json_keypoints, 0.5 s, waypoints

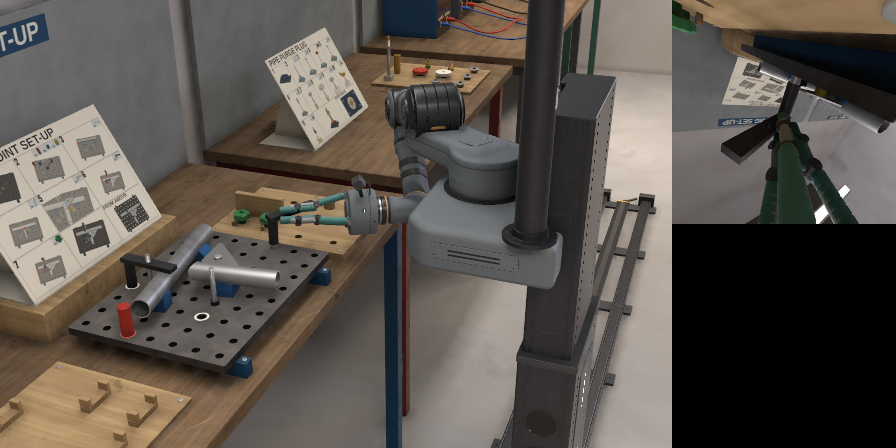R 512 -45 106, 86 50 2, -23 42 -88, 13. Base. Camera -300 1414 917, 38 -81 -45, -91 -41 -4
{"arm": {"points": [408.0, -105.3, 104.4, 515.4, -51.6, 120.6, 507.8, -37.8, 91.9]}, "base": [0.0, 0.0, 0.000]}

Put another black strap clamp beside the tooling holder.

{"arm": {"points": [408.6, -104.7, 103.0, 514.7, -48.5, 112.7, 509.8, -40.1, 94.8]}, "base": [0.0, -0.1, 0.000]}
